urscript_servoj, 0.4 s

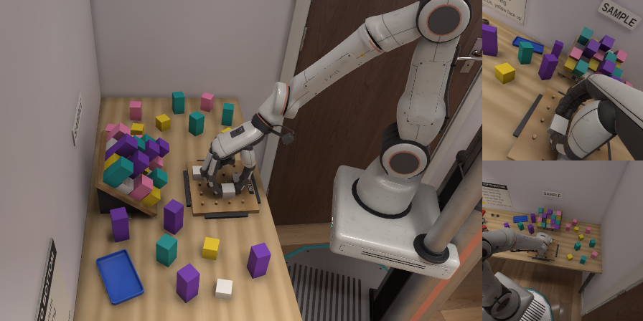R joints 5 2 141 72 28 -101, 492 82 43, -5 18 -98, 93 36 1, 40, tips 21 35 175, 34 96 177, 9 97 177, -14 59 80, -31 60 73. Torso joints 457. Base. Camera 381 932 892, 8 -75 -66, -97 -20 12
servoj([0.0945, 0.0382, 2.4600, 1.2496, 0.4930, -1.7637])
rq_move(180)
set_thumb([0.021, 0.035, 0.175])
set_index([0.034, 0.096, 0.177])
set_middle([0.009, 0.097, 0.177])
set_ring([-0.014, 0.059, 0.080])
set_little([-0.031, 0.060, 0.073])
set_torso([0.457])
set_base([0.000, 0.000, 0.0000])

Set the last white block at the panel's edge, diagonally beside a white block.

servoj([0.0624, -0.0433, 2.4350, 1.0096, 0.5407, -1.5596])
rq_move(167)
set_thumb([0.022, 0.032, 0.177])
set_index([0.034, 0.100, 0.178])
set_middle([0.009, 0.099, 0.177])
set_ring([-0.014, 0.057, 0.091])
set_little([-0.031, 0.057, 0.080])
